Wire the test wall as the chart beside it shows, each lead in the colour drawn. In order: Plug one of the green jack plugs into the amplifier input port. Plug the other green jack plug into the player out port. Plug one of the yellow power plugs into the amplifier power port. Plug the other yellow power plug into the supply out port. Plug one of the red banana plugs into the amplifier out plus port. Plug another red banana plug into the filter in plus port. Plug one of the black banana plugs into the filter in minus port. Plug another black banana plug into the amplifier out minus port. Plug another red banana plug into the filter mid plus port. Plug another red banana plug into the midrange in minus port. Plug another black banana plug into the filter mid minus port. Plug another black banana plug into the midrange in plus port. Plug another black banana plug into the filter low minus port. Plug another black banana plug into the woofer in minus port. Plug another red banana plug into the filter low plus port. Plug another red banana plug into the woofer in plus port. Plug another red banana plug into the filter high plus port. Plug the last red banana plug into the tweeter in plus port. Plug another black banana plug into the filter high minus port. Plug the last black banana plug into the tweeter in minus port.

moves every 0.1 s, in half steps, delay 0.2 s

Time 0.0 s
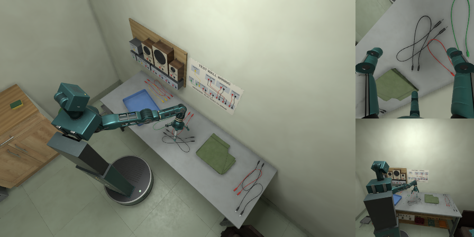C559 R502850426500600500535500594148t500416653i573542653m427542653e446784422

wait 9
R500500502
R496508518506506498500t500506500i495497500m505497500
R494516538514514496500t500512500i490494500m510494500
R488526560520524496500t500511500i490494500m510494500
R482530582526532498500t500509500i491495500m509495500
R474534600532544500500t500506500i491495500m509495500
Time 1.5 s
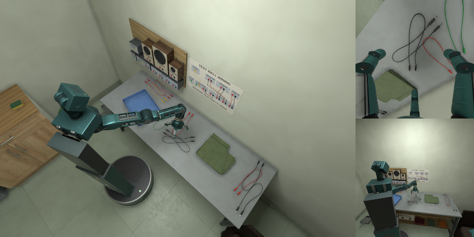C559 R501852432502600506542493591134t500425653i565538653m435538653e445786423

R468532610534552504500t500505500i491495500m509495500
R458526614532558512500t500505500i491495500m509495500
R452516614528560518500t500507500i491495500m509495500
R446508612524560524500t500508500i491495500m509495500
R442502608522560530500t500508500i490494500m510494500
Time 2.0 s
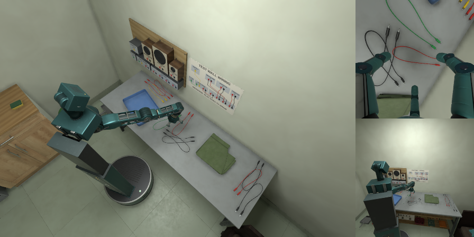C559 R492860460507595530577476559107t500435653i552530653m448530653e443787427

R438496600518558534500t500508500i490494499m510494499
R436490594514554536500t500508500i490494494m510494494
R434484586514550538500t500508500i489494489m510494489
R432478578514546538500t500509499i489494485m511494485
R426470566512538538500t500512493i490494489m510494489
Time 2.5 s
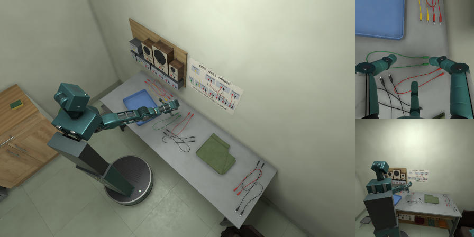C559 R477859487500591542600496508074t500448653i536521649m464521649e437794433

R420462556512532538500t500512489i491495494m509495494
R410450542512524538500t500511487i491495499m509495499
R400442528510516536500t500512490i495497500
R394434514508508534500t500509494i496497500
R392432502506502530500t500507498i496498500m504498500
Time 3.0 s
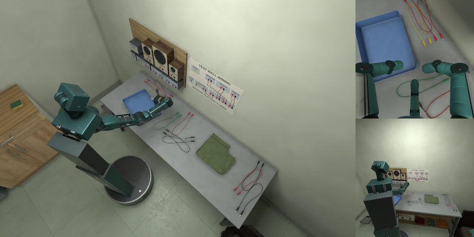C559 R455849503484584552593530480039t500466640i521512637m479512637e426811434

R394430494502496528500t500505500
R396428488500492526500t500505500
R398426484498490524500t500506500
R398426480496486522500t500504498i496498497m504498497
R398426478494484520500t500501500i500500499m500500499
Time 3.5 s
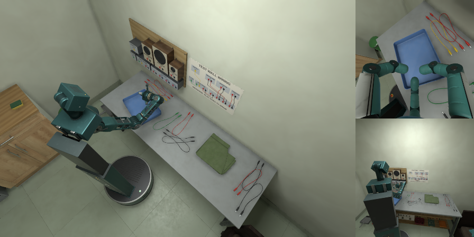C559 R426830502464577553583553480025t500477637i517510637m483510637e415823432

R398426476494482518500t500501499i498499498m502499498
R400426474494480518500t500504498i495497497m505497497
R400424472492478520500t500501500i500500501m500500501
R402424470492478518500t500500501i502501502m498501502
R404426470494480518500
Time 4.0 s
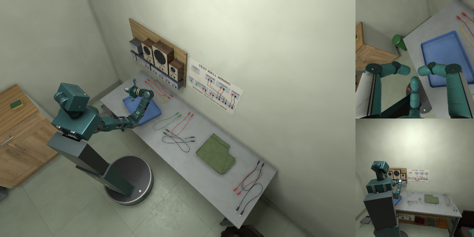C559 R399811495444572542575565489015t500482635i513507634m487507634e409826435

R410432472494482518500
R418438472494484516500
R436450478496488512500
R454464484498492510500
R476480490
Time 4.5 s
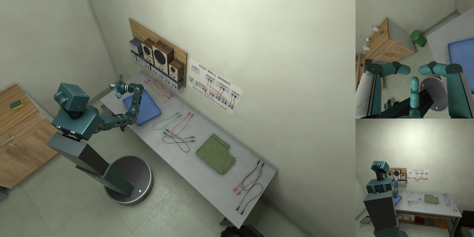C559 R375792487429565527567575496020t500481636i516509636m484509636e405824442

hold
R500498500500498502500
hold
hold
hold
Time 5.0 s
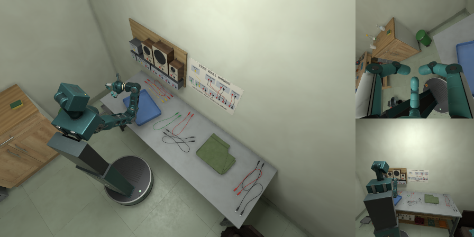C559 R370788485426562524564577498020t500481636i516509636m484509636e404823444

B502500505
B506500513
B512500523
B516500532
B521501542
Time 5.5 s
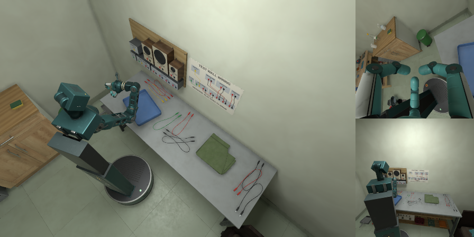C559 R368788486425562523564577499020t500481636i516509636m484509636e403823446

R498502504 B525501550
B528501557
B531502563
B534502570
B537503574
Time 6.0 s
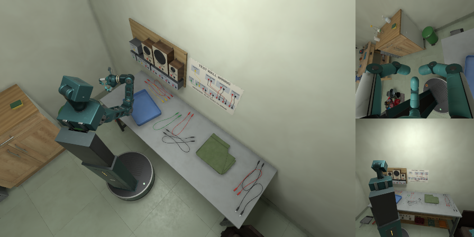C559 R353789499422562509563577510020t500481636i516509636m484509636e395823463

B539503578
R496500502 B541503580
B541503581
B542503584
B541503583
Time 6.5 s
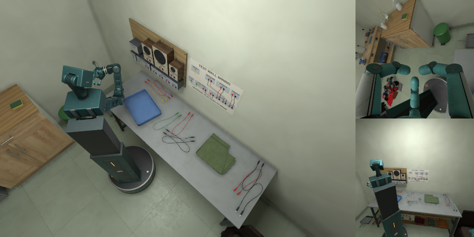C559 R323789512423562487558577527020t500481636i516509636m484509636e374823488

B541503581
B539503579
B537503575
R500500498 B535503570
B532502563
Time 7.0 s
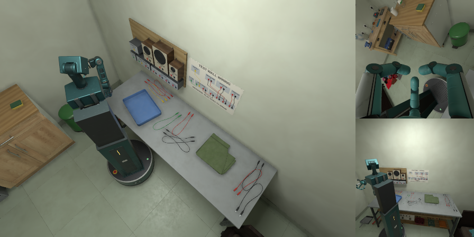C559 R289789516430562464547577543020t500481636i516509636m484509636e345823509

B529502556
B525502549
B521501541
R502500500 B517501532
B512501524
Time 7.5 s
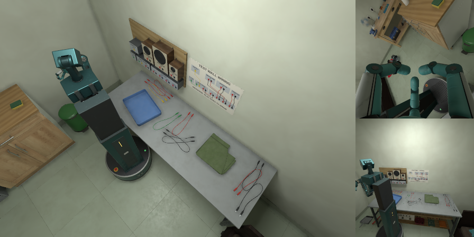C559 R264789512440562450536577553020t500481636i516509636m484509636e319823518

B507501515
R504498498
B501501498
B500501490
B501501481
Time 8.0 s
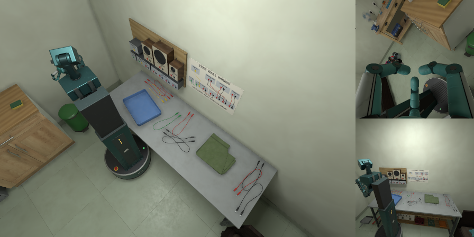C559 R258789511443562447533577555020t500481636i516509636m484509636e310823520

B502501474
R500500504 B502501467
B502501459
B503501453
B504501447
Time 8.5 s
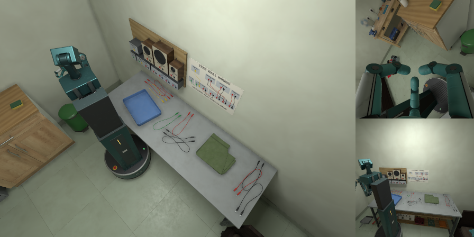C559 R263789519438562452538577551020t500481636i516509636m484509636e315823523

B504501441
R500500502 B505501435
B505501430
R502500500500502500500 B505501425
B506500421
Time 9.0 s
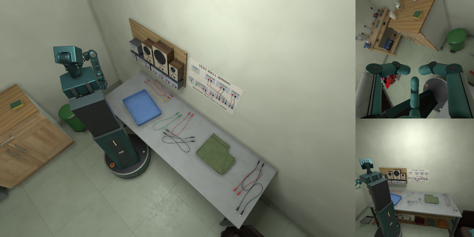C559 R279789537430562466548577543020t500481636i516509636m484509636e329823529

B506500418
B506500415
B506500413
B507501412
B507501411
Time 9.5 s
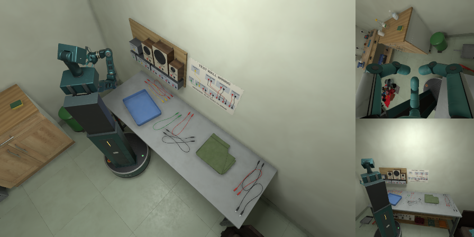C559 R306789555423562488558577526020t500481636i516509636m484509636e352823533

B507501411
B506501411
B506501412
B506501415
B507501418
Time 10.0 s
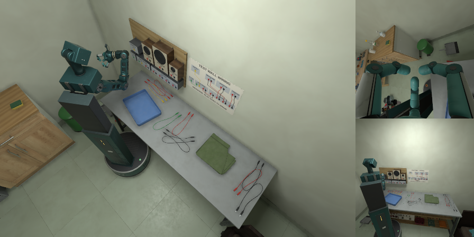C559 R339789565423562513563577507020t500481636i516509636m484509636e376823530

B506501422
B506501425
B506501430
B506501436
B505501441
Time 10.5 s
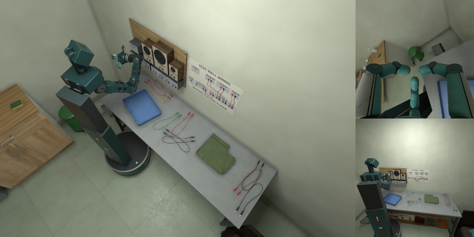C559 R371789565430562534563577489020t500481636i516509636m484509636e397823521

B504501447
B504501454
R498500500 B504501462
B503502470
B502502477
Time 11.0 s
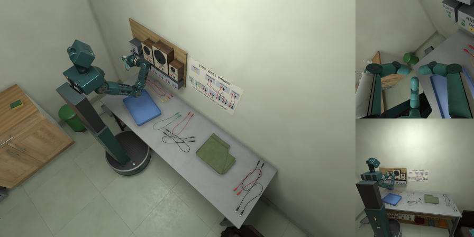C559 R391789560437562547560577477020t500481636i516509636m484509636e409823511

B502502485
R498500500500498500500 B502502492
R498500502
hold
hold
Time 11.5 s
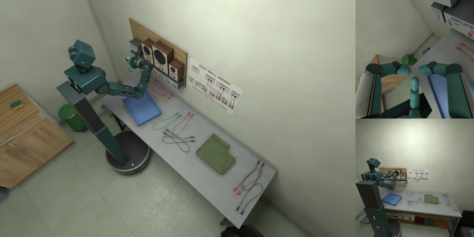C559 R398789557440562550558577474020t500481636i516509636m484509636e413823506

hold
B500500500
R500504500
R500514500e500514500
R500526500e502528500
R500538500e502540500
